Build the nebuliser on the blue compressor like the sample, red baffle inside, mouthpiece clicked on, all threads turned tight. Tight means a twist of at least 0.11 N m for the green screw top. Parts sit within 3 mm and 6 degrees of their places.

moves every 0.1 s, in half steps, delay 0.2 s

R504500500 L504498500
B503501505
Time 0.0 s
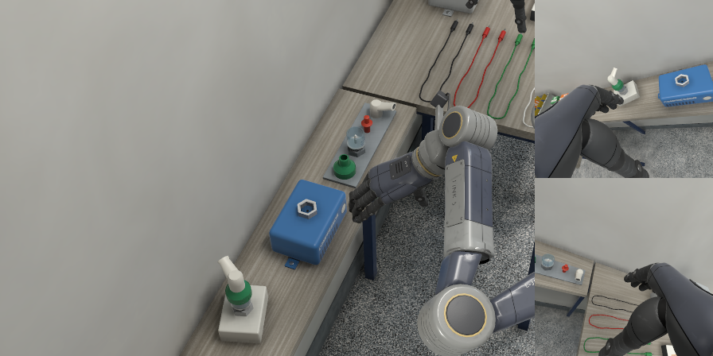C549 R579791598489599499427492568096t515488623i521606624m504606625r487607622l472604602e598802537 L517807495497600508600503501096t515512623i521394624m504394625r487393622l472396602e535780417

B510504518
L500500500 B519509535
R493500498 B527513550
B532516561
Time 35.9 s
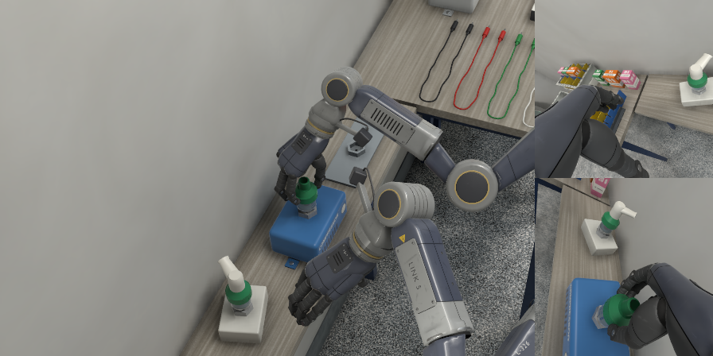C549 R479841534500600500411500454042t515518624i524574625m506575625r490543556l478541551e558820510 L489807450495600506594503535096t515512623i521394624m504394625r487393622l472396602e532780383

R504504500502612499500e529506452
R503504501500610500500
R502504499500608500500
R502504499502610499500
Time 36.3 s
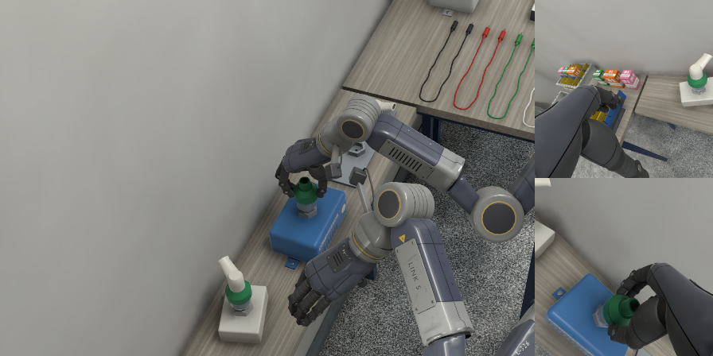C549 R479841534501600499406501535042t515518624i524574625m506575625r490543556l478541551e566824498 L489807450495600506594503535096t515512623i521394624m504394625r487393622l472396602e532780383

R503502501502598499500
R504502500502558499500
R504502500500520500500
hold
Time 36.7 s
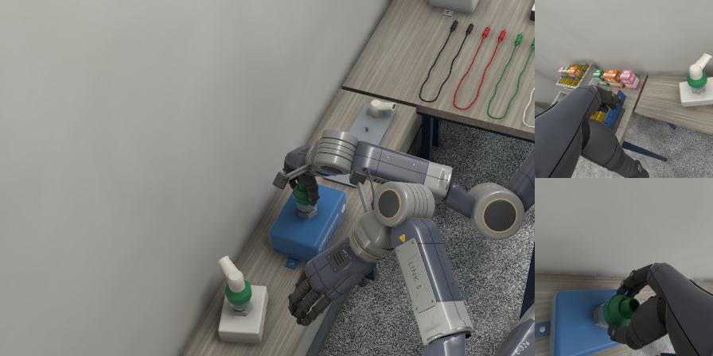C549 R478841535500600500457500590042t515518624i524574625m506575625r490543556l478541551e563817497 L489807450495600506594503535096t515512623i521394624m504394625r487393622l472396602e532780383

hold
R504502500499502498500t502511498i499494499m500495499
R504502499499504498500t500503500i500499500m500499500
R504502499500502500500t500499500i500501500m500501500
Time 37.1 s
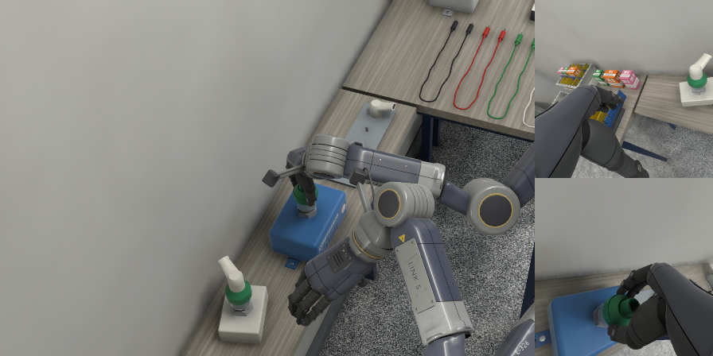C549 R478841535500600500465500594042t515518624i524574625m506575625r490543556l478541551e562816497 L489807450495600506594503535096t515512623i521394624m504394625r487393622l472396602e532780383

R504502499500490500500t500498500i500502500m500502500
R504504499500454500500t500497500i500503500m500503500
R503502501498416501500t500496500i500504500m500504500e528538485
R503498503500398500500i500503500
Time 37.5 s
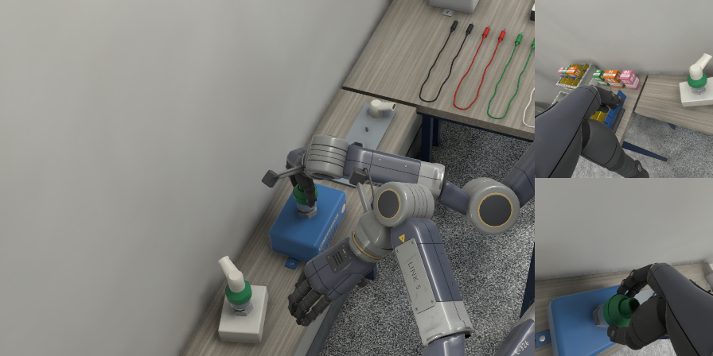C549 R478841534500600500464500593045t515516625i524576625m506577625r490543556l478541551e562816497 L489807450495600506594503535096t515512623i521394624m504394625r487393622l472396602e532780383

R505498502500394500500i500503500m500501500r500499502l500499502
R503498503500392500500r500496504l501497503
R501498504501390502500t500501500r500499505l501498505
R503500503501388502500r500499503
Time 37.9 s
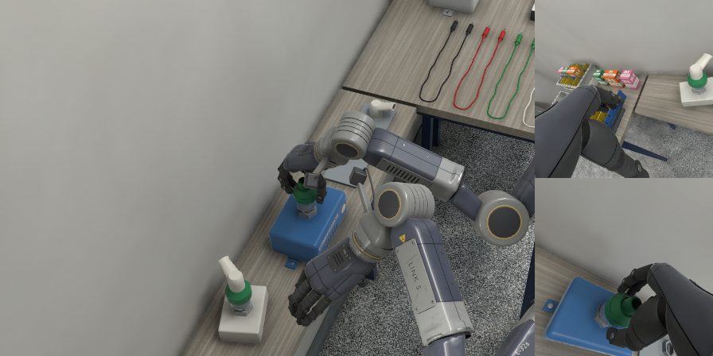C549 R478842534501600499418501557052t515513625i524579625m506580625r490543556l478541551e567823496 L489807450495600506594503535096t515512623i521394624m504394625r487393622l472396602e532780383

R503498501498388501500r500500506e456470564
R503498501498388501500l500500502
R504498500498388501500r500499505
R505498502500398500500r500500502l500500502e460444584
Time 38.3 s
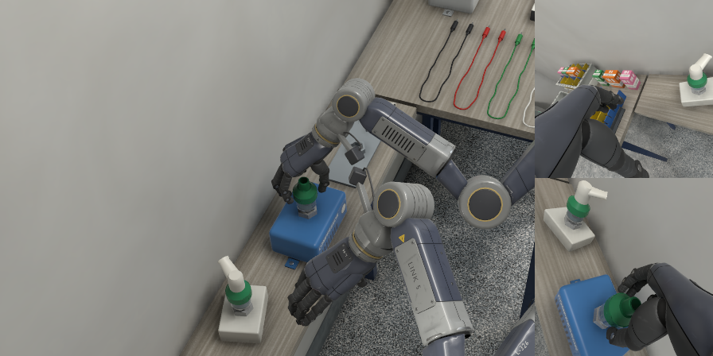C549 R478842534500600500405500468052t515513625i524580625m506580625r490541561l479539556e560821507 L489807450495600506594503535096t515512623i521394624m504394625r487393622l472396602e532780383

R505498502500412500500
R504498500499424498500l501500502
R504498500499452498500
R505498502
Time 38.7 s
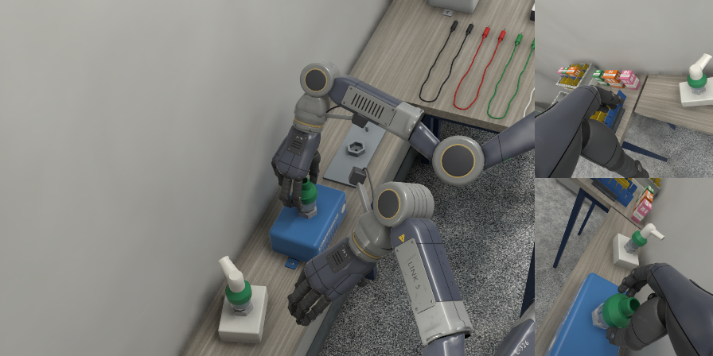C549 R478842534500600500453500412052t515513625i524580625m506580625r490540566l478539558e551810524 L489807450495600506594503535096t515512623i521394624m504394625r487393622l472396602e532780383

Rm500501500
hold
hold
hold
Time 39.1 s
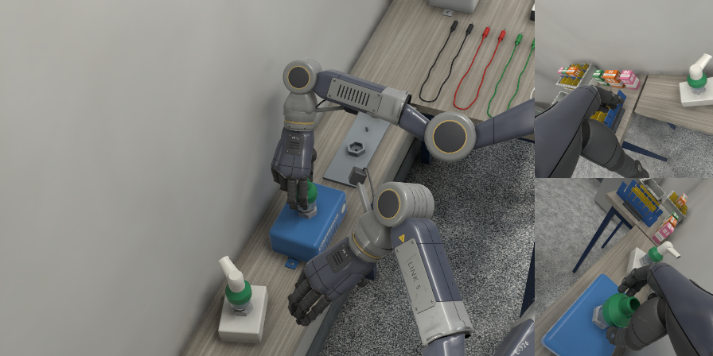C549 R478841535501600500472500404052t515513625i524580625m506580625r490540566l479539559e549805530 L489807450495600506594503535096t515512623i521394624m504394625r487393622l472396602e532780383

hold
R504500500
R504500500
hold
hold
